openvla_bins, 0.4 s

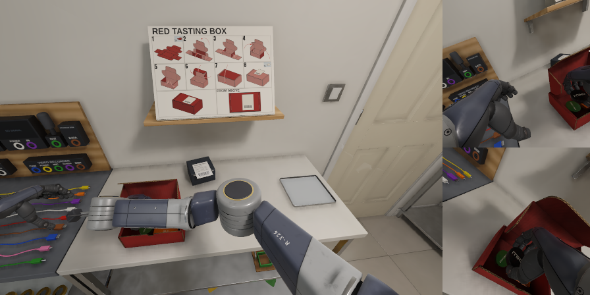R -287 248 612, 0 81 59, -11 -59 80, 42, tips 15 19 124, 21 75 125, 4 78 125, -12 71 122, -27 73 110. L -484 185 528, 33 62 71, 5 74 -67, 80, tips 15 0 125, 21 -94 125, 4 -94 125, -13 -94 122, -27 -94 107. Base. Head -7 36. Camera 1477, 0 -81 -58

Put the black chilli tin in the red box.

125 126 131 128 128 128 73 128 128 128 128 128 128 128 128 128 128 128 128 128 128 128 128 128 128 128 128 128 211 128 128 128 128 128 128 128 128 128 128 128 128 128 128 128 128 128 128 128 128
